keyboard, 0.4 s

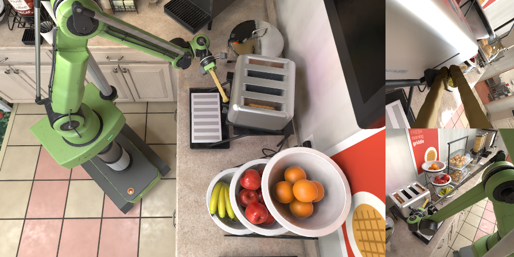R 137 945 513, 42 23 -88, -26 -90 -36, 0. Camera 2175, 0 93 37, 100 0 0

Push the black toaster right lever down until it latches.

> f8
